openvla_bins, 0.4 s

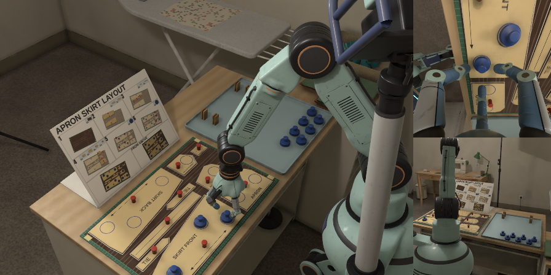R 66 214 1346, 0 74 67, -39 -62 68, 50, tips 0 -33 146, 28 16 146, -29 16 147. Base. Camera 1126, 0 -74 -67

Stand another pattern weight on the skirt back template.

160 80 148 126 157 153 90 128 128 128 128 128 128 128 128 128 128 128 128
